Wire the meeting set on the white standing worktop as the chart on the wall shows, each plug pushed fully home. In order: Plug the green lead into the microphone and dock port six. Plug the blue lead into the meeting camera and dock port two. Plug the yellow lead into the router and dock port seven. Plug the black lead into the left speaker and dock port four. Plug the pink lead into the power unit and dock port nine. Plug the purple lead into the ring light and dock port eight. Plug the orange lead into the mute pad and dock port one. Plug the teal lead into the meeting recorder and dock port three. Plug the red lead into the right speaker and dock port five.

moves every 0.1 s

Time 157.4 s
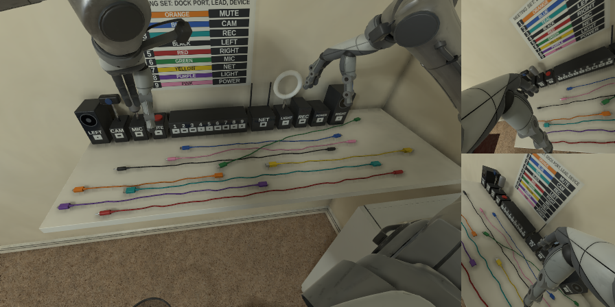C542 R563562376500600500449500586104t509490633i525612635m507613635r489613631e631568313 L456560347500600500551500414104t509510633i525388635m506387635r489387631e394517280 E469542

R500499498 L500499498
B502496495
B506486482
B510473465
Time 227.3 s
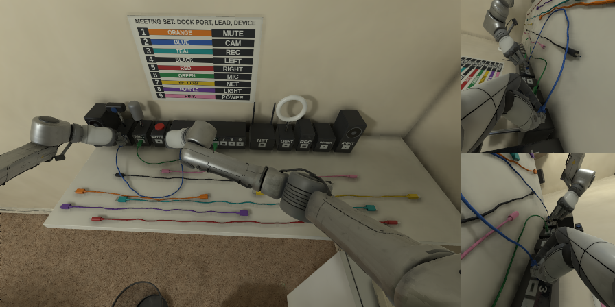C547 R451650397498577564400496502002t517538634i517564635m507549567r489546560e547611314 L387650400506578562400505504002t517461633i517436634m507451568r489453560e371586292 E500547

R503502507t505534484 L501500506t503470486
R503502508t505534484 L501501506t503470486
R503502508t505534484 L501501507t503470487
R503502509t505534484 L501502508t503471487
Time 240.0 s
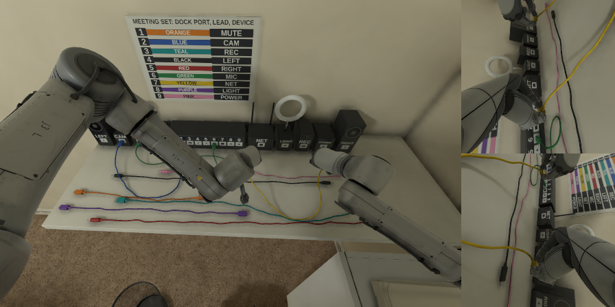C547 R580642364540576551421501561002t516538634i518563636m507548568r489547560e632616255 L507642367464576554417500444002t516462635i517436636m507451568r489453560e435551334 E500547

R449499513500480501500t504530487 L481499512500519499500t503468486
R450498513500480501500t505530487 L481499512500518500500t504468486
R449499513500481501500t505530487 L481500512499518500500t503468486
R449499513500481501500t505530487 L481500512499518499500t504468486
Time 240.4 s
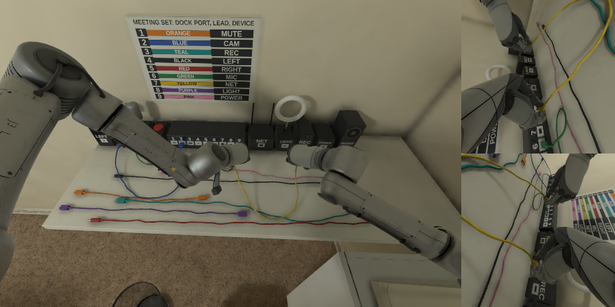C547 R559643370525576560408501538002t516538634i518563636m507548568r489547560e629615268 L501642372479576561405499468002t516462635i518437636m507451568r489453560e420548331 E500547

R449499513500481501500t505530487 L480500513500518499500t504468486
R450499514500481501500t505530487 L481500514500519499500t504468486
R453502517500481501500t505530487 L482503517499518499500t504468486
R457506521500483501500t505530487 L482507522499517499500t504468486
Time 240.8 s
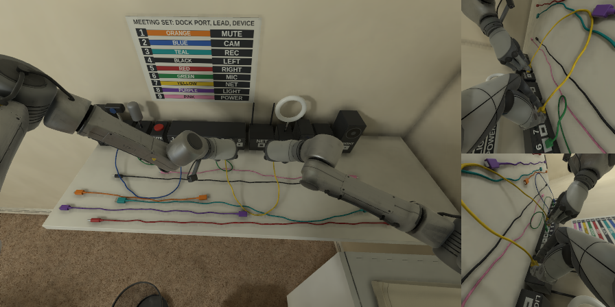C547 R538643377509576564401501513002t516538634i518563636m507548568r489547560e624611282 L495643378496577564400500494002t516462635i518437636m507451568r489453560e406551326 E500547

R470511522500488501500t505530487 L486513524500513500500t504468486
R484515522500493501500t505530487 L491515523500508500500t504468486
R495514518 L497513518t504468486
R500510513 L500510512t504468486
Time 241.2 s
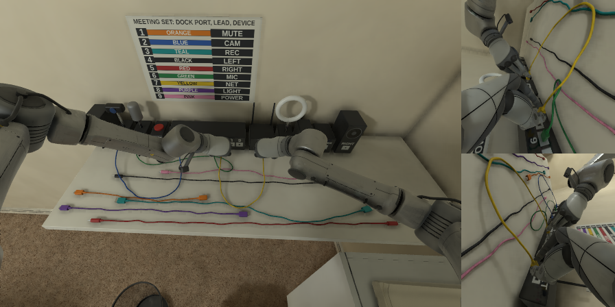C547 R532649384503576564400500504002t516538634i518563636m507548568r489547560e618609291 L492649386502577564400500504002t516462635i518437636m507451568r489453560e401562323 E500547

R500507507500500500500t505528488i505471486 L501506507t504470487i505529486
R500505505t504520492i503479491r500500499 L501503505t504473489i504527488
Rt504514495i502485494m500500499 L500502502t503481494i503519493m500500499r500500499
Rt504514495 Lt502484495i502516494
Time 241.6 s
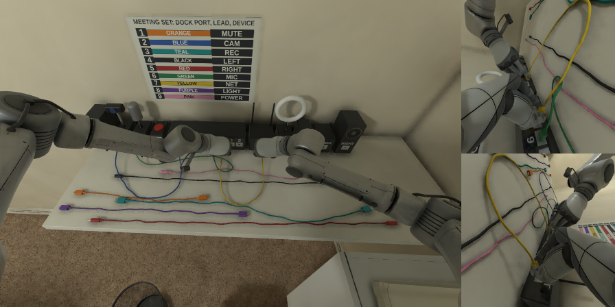C547 R532651387503577564400500504003t516537634i517564636m507549567r489547559e616609293 L492651389502577564400500504003t516463635i518436636m507451567r489453560e402565323 E500547

R500499499t504515496 Lt502484495i502516494
Rt504515496r500500501
hold
hold
hold
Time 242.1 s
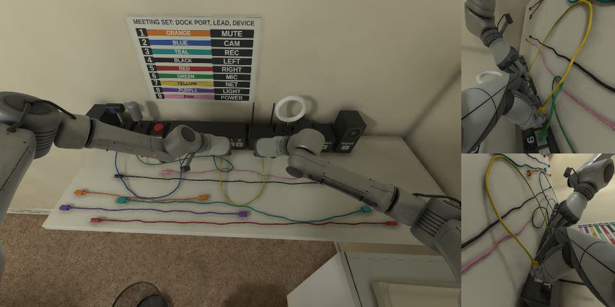C547 R532651388503576564400500504003t516537634i517564636m507549567r489547560e616609293 L492651389502577564400500504003t516463635i517436636m507451567r489453559e402566323 E500547

hold
R500500499 L501499499
hold
hold
Rt504515495i502485495m500500501
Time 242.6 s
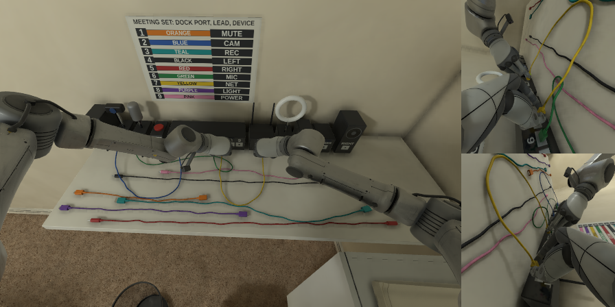C547 R532651388503576564400500504003t516537634i517564636m507549567r489547560e616609293 L492651389502577564400500504003t516463635i517436636m507451567r489453559e402566323 E500547

hold
hold
R500498500500500502500 L500499501500501498500
R501498503500500503500 L500499503501501497500
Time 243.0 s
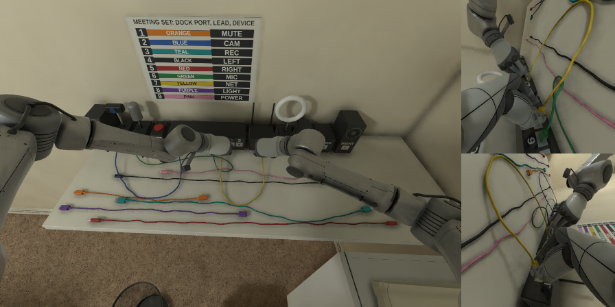C547 R532651388501577564400498504003t516538634i517564636m507548568r489547560e616609293 L493651390504577564400502504003t516463635i517436636m507451567r489453559e401567323 E500547

R501498504500500503500 L499499503501500497500t503482494i503517494m500500501r500500501
R499498503 L499499503t503483494i503516494
R499499502 L499499503t503483495
R500499502 L500499502t502484495
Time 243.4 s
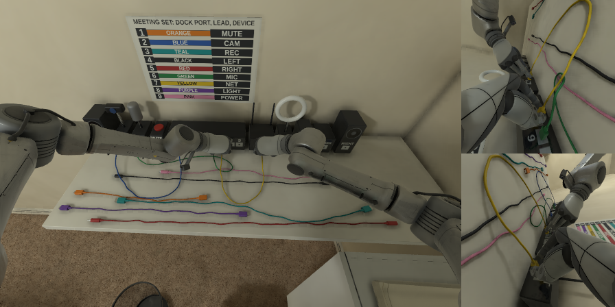C547 R532651390500577564400496504003t516538634i517564636m507548568r489547560e616608293 L492651391505576565400504504003t516463635i517436636m507451568r489453560e400571321 E500547

R500499503t504515495 L501499502
R500499502 L501499502
R500499501 L500498501
hold
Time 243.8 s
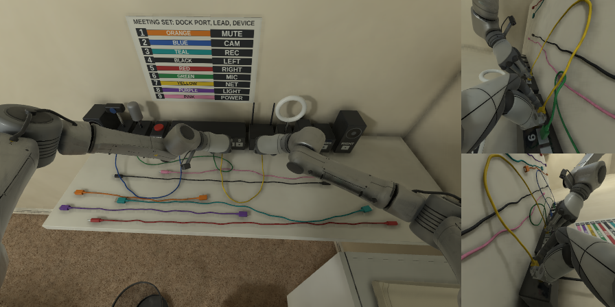C547 R532651391500577564400496504003t516538634i517564636m507548568r489547560e616608294 L493651392505576565400504504003t516463635i517436636m507451568r489453560e401571322 E500547

Lt503482494i503517494
Lt503483495i502516495
Rt504516495i503483495 Lt503483494i502517494
R500499500t504517494i503483494 L500499500t503480493i502519492
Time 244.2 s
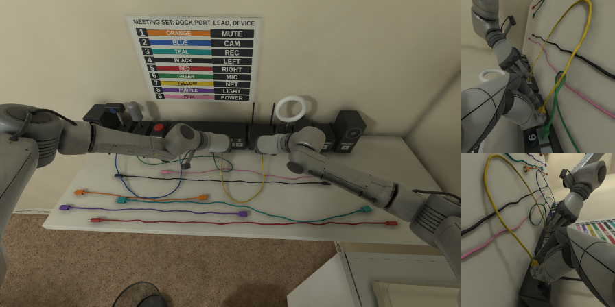C547 R532651391500577564400496504002t516538634i517564636m507548568r489547560e616608295 L493651392505576565400504504003t516462635i517436636m507451568r489453560e401571322 E500547

R500499501t504517494i503482494 L500499502t503481494i503519493
R500499502t504517494 L500499503t503482494i503518493
R500500503t505520492i504479492 L500500503t504479492i504521492
R500500504t505524491i504476490 L500500503t504475491i505525490
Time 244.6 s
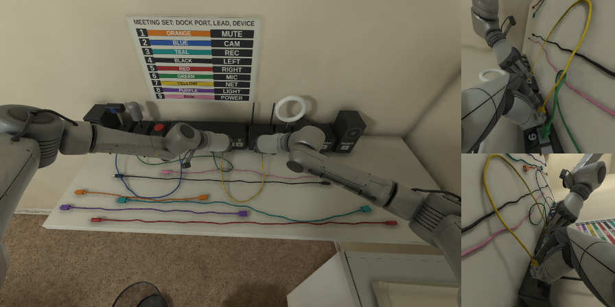C547 R532651392500577564400496504002t517538634i519564636m507549568r489547560e616607296 L493651394505576565400504504002t516462635i517436636m507451568r489453560e401571322 E500547

R500500504t505526489i504472488 L500500504t504472489i505528488
R500500504t506529487i505469485 L500500505t504469487i506531486
R501501504t506532485i507466484 L500500505t505466484i507534483
R501500504t507534484i507465482 L500500504t505464483i507535482
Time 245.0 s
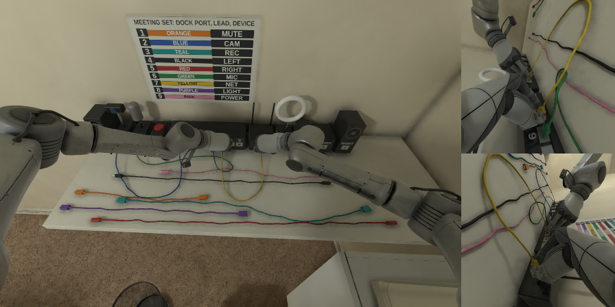C547 R533651393500577564400496504001t517539634i517564636m507549568r489547560e615607296 L493651395506576565400504504002t517462634i517436636m507451568r489453560e402572323 E500547

R501500505 L500500505t505465484
R501500506t506533484 L500501506t505465484
R501501507 L500501507t505465484
R501501507 L500501508t505465484
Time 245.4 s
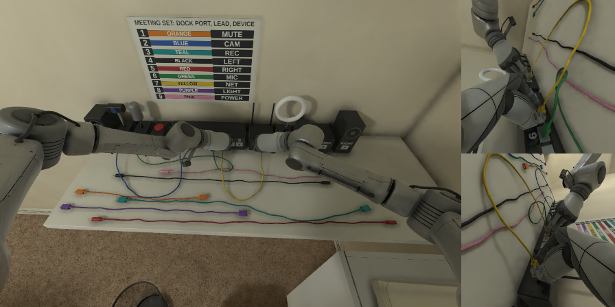C547 R533651395500577564400496504001t517539633i517564636m507549568r489547560e615607298 L493651396506576564400504505002t517462634i517436636m507451568r489453560e402573324 E500547

R502501508 L499501508t505465484
R502501509 L499501509t505465484
R502501509 L500501510t505465484
R501501507 L500501508t505465484
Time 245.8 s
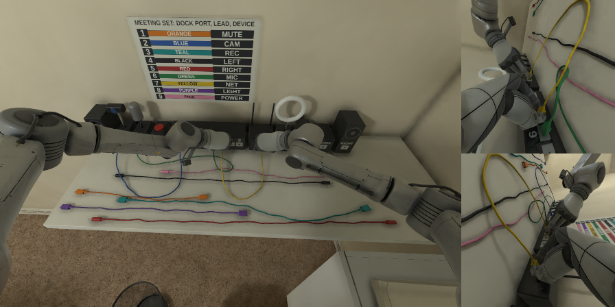C547 R533651396499577564400496504001t517539634i517564636m507549568r489547560e615606299 L493651397506576564400504505002t516462634i517437636m507451568r489453560e403573324 E500547

R502501508t504532485i508464481 L499500508t505464483
R502501509t504532485 L499500510t505465483
R502501510t504532485 Lt504465483
R502501509t504533485 Lt504465483
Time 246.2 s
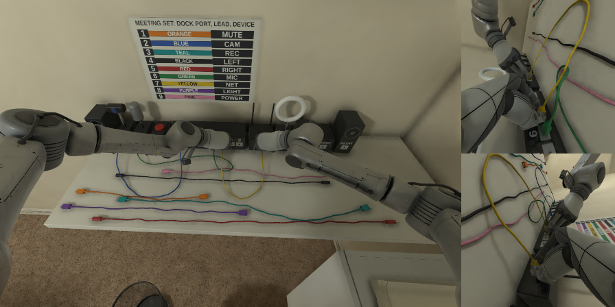C547 R533651397499577564400496504001t517538634i517563636m507549568r489547560e614606300 L493651398506576564400504505002t517461634i518436636m507451568r489453560e403574325 E500547

R502501507t504533485 L500501508t504465484
Rt504533485 Lt504465484
Rt504533485 Lt504465484
Rt504533485 Lt504465484
Rt504533485 Lt504465484
Rt503527489i506470487 Lt503471488i505529487
R501500505t501511497i502488496 L500500506t501489496i502512496
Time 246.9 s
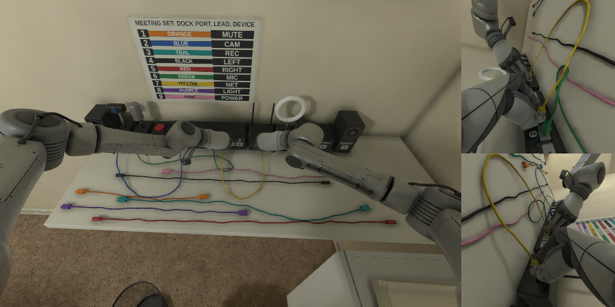C547 R533651396499577564400496504001t517538634i517563636m507549568r489547560e615606300 L493651398506576564400504505002t517462634i518436636m507451568r489453560e403574324 E500547

R501500503t500499500i500501500 L500500504t500501500i500499500
R500500501501500500500 L500499502
R500499499t500499500 L500498499
R499495495i500500499 L500495494t500501500i500500499
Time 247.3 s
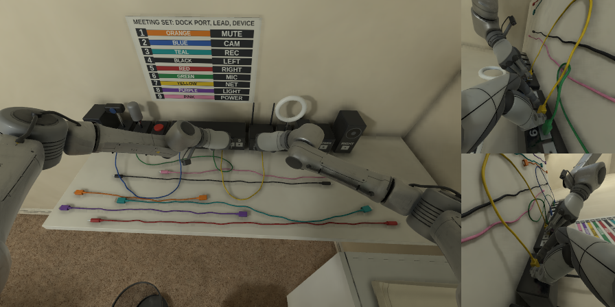C547 R533651395499577564400496504005t516536634i517566636m507549568r489547560e615606297 L492651396505576565400504504005t516464634i517434636m507451568r489453560e402572322 E500547

R499491493t500498500i500502500 L499491492t500502500i500498500
R499485488t499495499i499505499m500500502r500499503e503501498 L499485488t499503500i499496500
R500480483t499495500m500500504r500499505 L498481484
R504475477500503500500t500497500i500502499m500499504r500499506 L494475477500497500500t500501500i499499500m500499503r500502504
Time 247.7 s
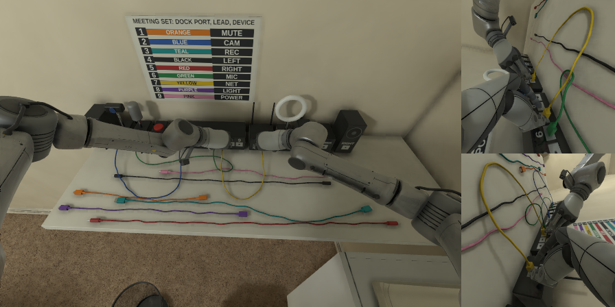C547 R533646391500576565400496504011t516532634i516570635m507548570r489546563e617606295 L492646392505576565400504504010t516467635i517431636m507451568r489453560e400566322 E500547

R507471472500507500500t500500501m499499508r500499506 L488471472499494500500i500501500m500502507r500503507e490454499
R513477473500512499500i500499500m499500505r500499505 L479476475499489500500m500504507r500503507
R517486479500516499500m499501504r500498504 L472486482499484501500m500501507r500501506
R519495486499519500500m500500502 L468495488499481501500r500500504
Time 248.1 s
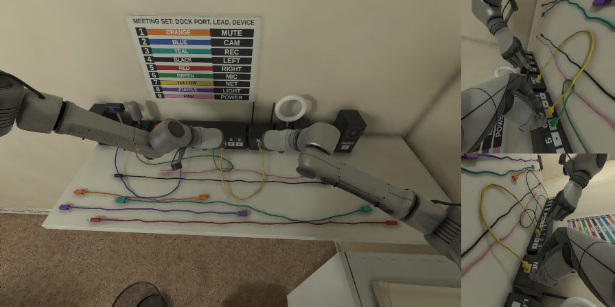C547 R538637381510576564402497519011t515532634i517570635m507548576r489544570e621609287 L484637383496576565401504489008t516467635i517432636m507454575r489457568e395548321 E500547

R520498489499519500500m500500502 L467498491499481501500m499499504r500500503
R520499490500519499500m500500502 L467499492500481501500t500499500i500501500
R520498489500520499500m500500502 L467499491500481501500
R521499489500520499500m500500502 L467499491500481501500m500500501e495492496
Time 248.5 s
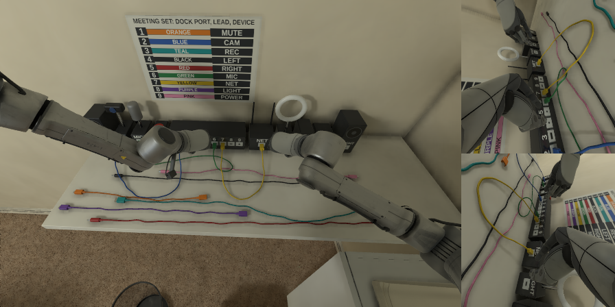C547 R547636376526577558410497544011t515532635i516570635m507547579r489543571e619617280 L470636380479577560407503463007t516466635i517432636m506453579r489457571e392543318 E500547

R521499489500519499500 L467498491500481501500e495492496
R521500489500519499500m500500501 L468499492500481501500e490501494
R521499490500519499500 L468499492499481501500e487507492
R520500490499519499500 L467500492499480501500e491506494
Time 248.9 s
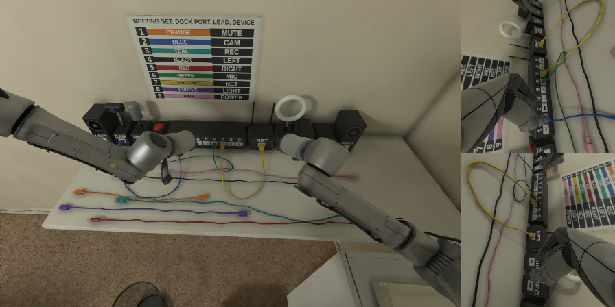C547 R556636373539577550423497564011t515532635i516570635m507547580r489543571e616623275 L457636377465577553418503443007t516466635i517433636m507453580r489457571e387542315 E500547

R520500490499520499500 L467500492500481501500e495501496
R521500490500520499500 L467500492500481501500
R521500490500519498500 L468500493500481501500
R521500490499519499500 L468500493500481501500
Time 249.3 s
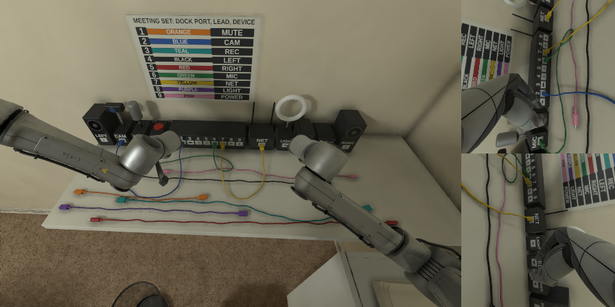C547 R565635368551577538443497582010t515532635i516570635m507547580r489543571e613627273 L443636373452577541436502423007t516466635i517433636m507453580r489457571e384542313 E500547

R521501490499519499500 L467500493500480501500e495499497
R522501491499519499500 L467500493500480501500e497499498
R521501491499519499500 L467500493500481501500e496499497
R522501490499519499500 L467501493499481501500e495502496
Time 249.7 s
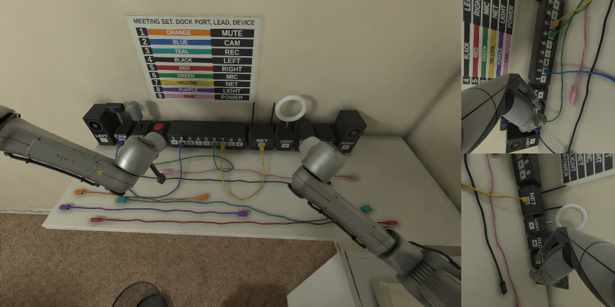C547 R576636364560578520470499595010t515532635i516570635m507547580r489543571e609630272 L428636370441577525463501407007t516466635i517433636m507453580r489457571e381542311 E500547

R522502490499520498500 L467501493499481501500e497502497
R521507491500519499500 L468506493500481501500e498503499
R520513492500518499500 L469512494500482501500
R516520493499513499500 L477520495500487501500
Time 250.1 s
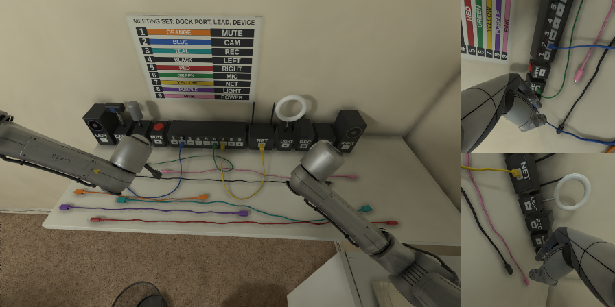C547 R585639359564577503496499600010t515532635i516570635m507547580r489543571e606632272 L414639366437577508488500401007t516466635i517433636m507453580r489457571e379543309 E500547

R510524496499508499500 L487524497500492501500
R505523497 L495523498
R502518498 L499517499
R500511499 L501511499
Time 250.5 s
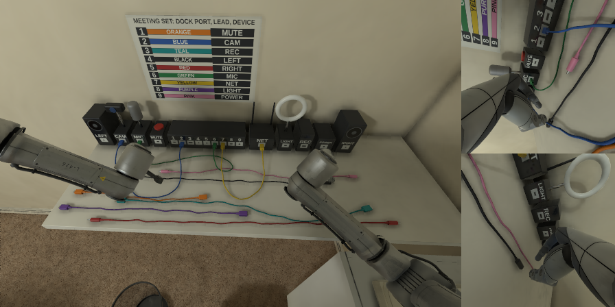C547 R588648358564577498503500600010t515532635i516570635m507547580r489543571e605634268 L410648365436577503495500400007t516466634i517433636m507453580r489457571e380550310 E500547

R500508499 L501507499
L501504498
hold
L500499499
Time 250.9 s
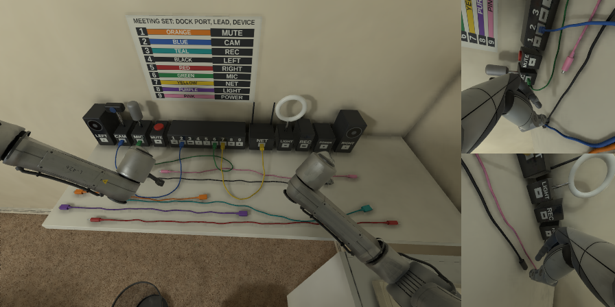C547 R588650358564577498503500600010t515532635i516570635m507547580r489543571e605635267 L410650365436577503495500400007t516466635i517433636m507453580r489457571e380552310 E500547

Le502497503
hold
hold
hold
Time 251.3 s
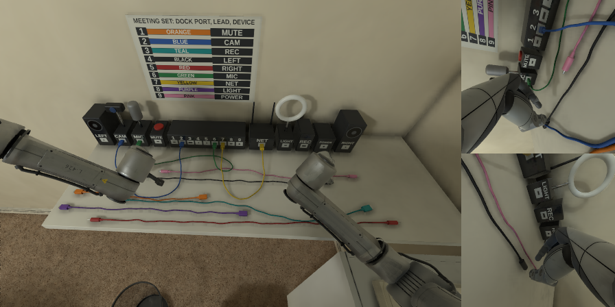C547 R587650358564577498503500600010t515532635i516570635m507547580r489543571e605635267 L410650365436577503495500400007t516466635i517433636m507453580r489457571e381551311 E500547

hold
R500505499500501500500t500502500i500498500
R500511498t500505499i500497500
R500515498t500501500i500500501
R500515499i500499500
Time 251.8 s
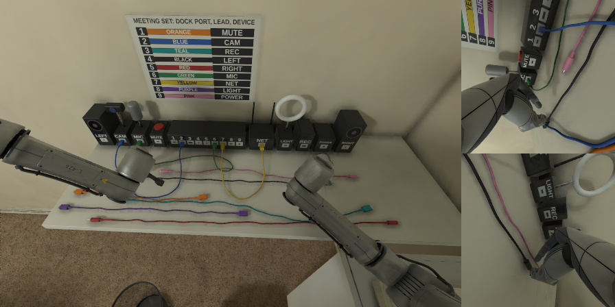C547 R587654358564577497504500600007t516535634i517568636m507547580r489543571e604636266 L410650365436577503495500400007t516466635i517433636m507453580r489457571e381551311 E500547

R500512499
R500508499e501499499
R500504499
hold
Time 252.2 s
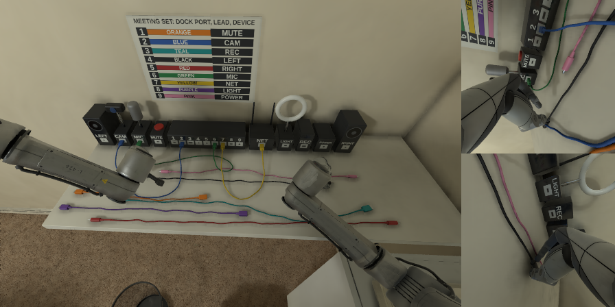C547 R587658358564576497504500600008t516533634i517567635m507547580r489543571e604636265 L410650365436577503495500400007t516466634i517433636m507453580r489457571e381551311 E500547

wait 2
Rt501504500i500498500
Rt501506500i500496500
hold
R501502499t501507499i500495500
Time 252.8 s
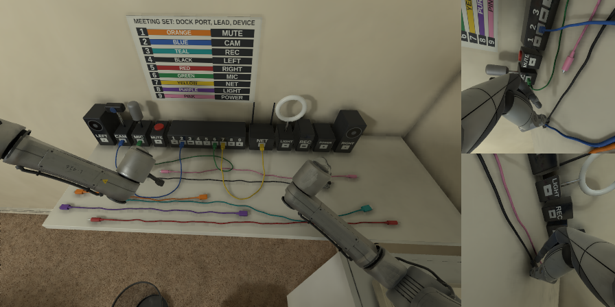C547 R587658358564576497504500600005t516535635i517564635m507547580r489543571e604636266 L410650366436577503495500400007t516466635i517433636m507453580r489457571e381551311 E500547

Rt501508499i500495500
Rt502509499i501495500
Rt501505499
Rt501507498i501494498
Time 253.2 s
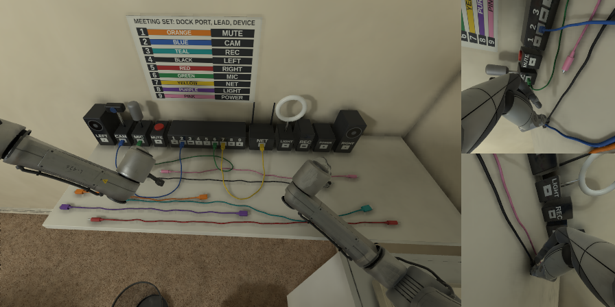C547 R587658359564576497504500600001t516537635i517562636m507547580r489543571e604636266 L410650366436577503495500400007t516466635i517433636m507453580r489457571e381551311 E500547

Rt501512496i502490496m500500497r500501497
Rt502516495i503486495r500500497
Rt501515495m500500496r500500497
Rt502516495m500500497r500500497
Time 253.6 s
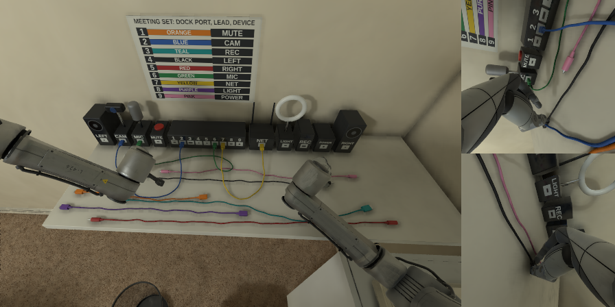C547 R587658359564576498504500600000t517539635i518561636m507547576r489544568e604636266 L410650366436577503495500400007t516466635i517433636m507453580r489457571e381551311 E500547

R501501498t502515495m500500497r500500497
R502500498t502515495m500500497r500500497
R504499498t502515495m500500497r500501497
R507499498
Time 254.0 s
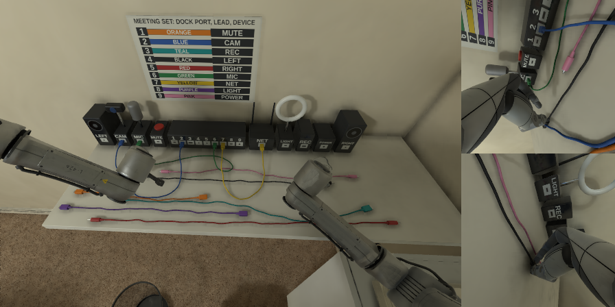C547 R588657358564577498504500600000t517539635i518561636m507548573r489544564e604636265 L410650365436577503495500400007t516466635i517433636m507453580r489457571e381551311 E500547

R512499498t502514495m500500497r500501497
R519499498t501510497i500490497m500500497
R524499498t501507498i500493498r500501498
R525499498r500501500
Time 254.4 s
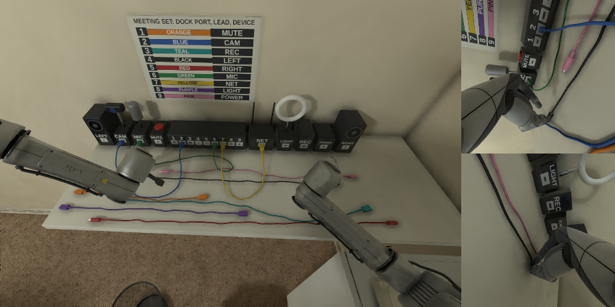C547 R596657358564577497504500600000t517539635i517562636m507548570r489545561e608635263 L410650365436577503495500400007t516466635i517433636m507453580r489457571e381551311 E500547

R521499498m500500501r500500501
R516500498t501507498r500500502
R509499498
R504499499
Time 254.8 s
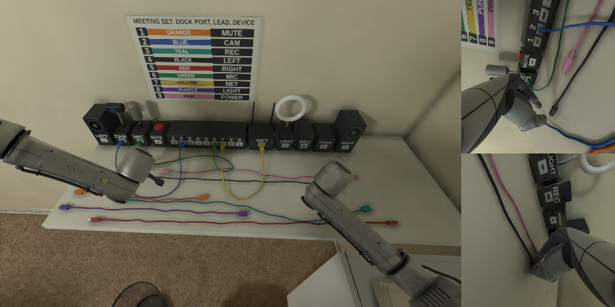C547 R601657358564577497504500600000t517539635i517562636m507548571r489546563e612633260 L410650365436577503495500400007t516466635i517433636m507453580r489457571e381551311 E500547

hold
hold
hold
L502505499t500501500
L503511499500501500500
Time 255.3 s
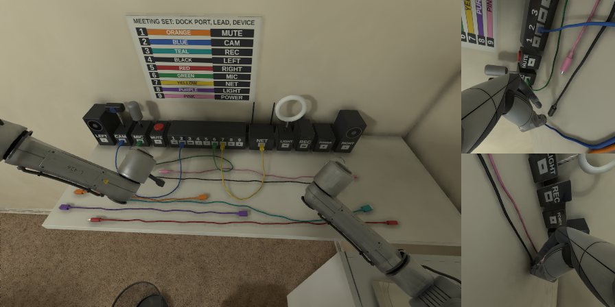C547 R601657358564577497504500600000t517539635i517562636m507548571r489546563e612633260 L411652365436577503495500400007t516466634i517433636m507453580r489457571e381552311 E500547

L502514499
L500514499
L500512498
L500508499
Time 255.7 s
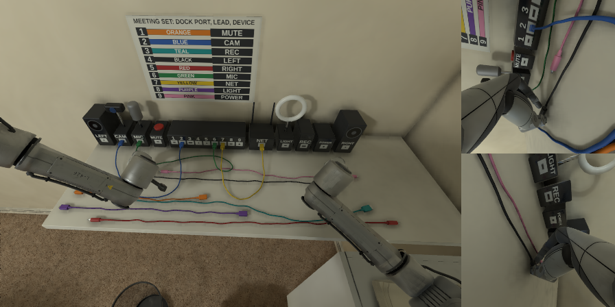C547 R601657358564577497504500600000t517539635i517562636m507548571r489546563e612633260 L411658365436576504494500400008t516467634i517433636m507453580r489457571e382557312 E500547

L500504499
hold
Li500499500
L500501499i500499499
hold
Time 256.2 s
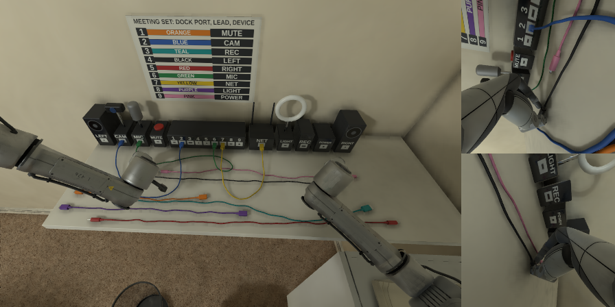C547 R601657358564577497504500600000t517539635i517562636m507548571r489546563e612633260 L411658366436576504494500400008t516467634i517433636m507453580r489457571e382558312 E500547

Le494512494
Le485523485
Le482531480
Lt500499500e484534479
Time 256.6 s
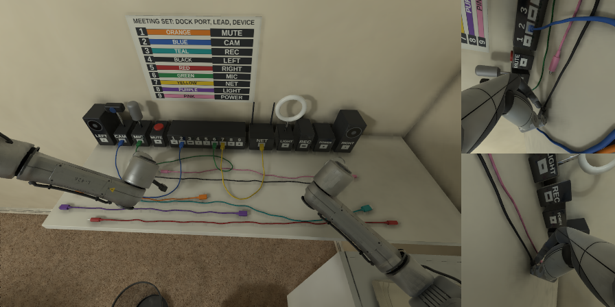C547 R601657358564577497504500600000t517539635i517562636m507548571r489546563e612633260 L411658366436577503494500400008t516467634i517432635m507453580r489457571e378565308 E500547

Li499499501e487535479
Le489534479
Le492535479
Lt501497499i500501500e494533480
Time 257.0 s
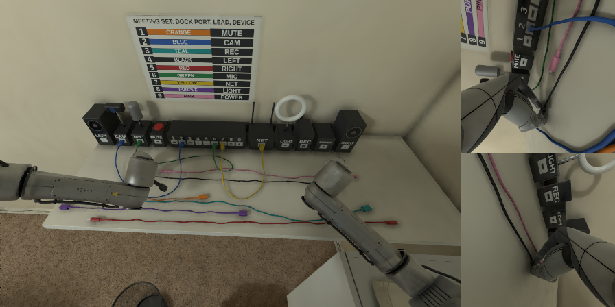C547 R601657358564577497504500600000t517539635i517562636m507548571r489546563e612633260 L411658366436577503494500400008t516466635i516432636m507453580r489457571e373578299 E500547

R500501499 Lt501494500i501505500e497526485
R500503499
L500502498i501506500e500508496
R500502499500500500500i501491497 L501501499t501495500i501507500
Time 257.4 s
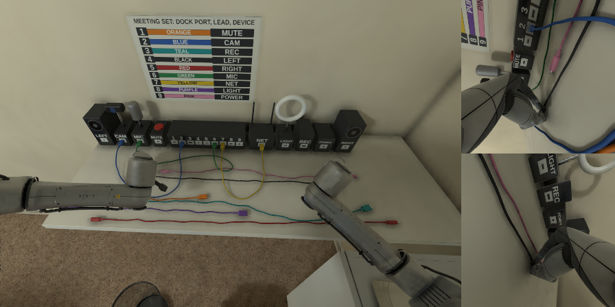C547 R601657358564577498504500600000t517539635i517562636m507548571r489546563e612633260 L411658366436577504494500400002t516462635i517435636m507453580r489457571e372585295 E500547

R501499499t502509497i502490496m500500499r500500499 L501499499t501494500i501508500
R500496498t502511497i502488496m500501498e503497502 L500496498t501497500i501505499
R500490492t502512496i502488495r500501498 L500490493t501493498i502508497
R499484484t502509498i501492498 L499484488500501500500t501488496i502513495m500500497r500500497
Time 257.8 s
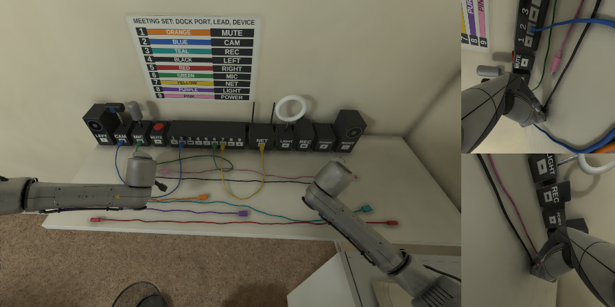C547 R601656356564576497504500600000t517539635i517561636m507549569r489546562e613632259 L412656364436577504494500400000t516463636i518440637m507453580r489457571e371584294 E500547

R499484475500499500500t502507498i501493498r499500500 L499483481500502500500t502488496i501506497
R498486469500499500500t502508498m500499501r500499501 L499486477500503500500t501489496i500504497m500500496r500500497
R498488465500499500500t502509498i502490497 L499488474500504500500t502488496i501504497m500500497r500500497
R497490464500499500500t502510497i502489496m500499500 L498489473500504500500t502487496i501508496m500500497r500500497
